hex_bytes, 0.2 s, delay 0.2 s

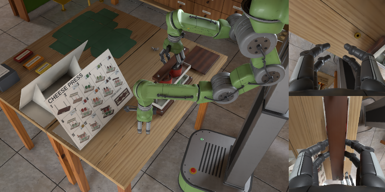R 137 975 1044, 0 100 0, 81 0 -58, 34, tips 19 -25 146, 18 25 146, -18 25 146, -18 -25 146. L 5 1095 746, 0 100 0, 10 0 100, 35, tips 18 26 147, 18 -25 147, -18 -25 146, -18 25 146. Base. Camera 1203, 0 76 65, 100 0 0

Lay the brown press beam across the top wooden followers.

8087F886C800800800D9E800800800800800800800800800800800800800800800800800800B94800800800800800800800800800800800800800800800
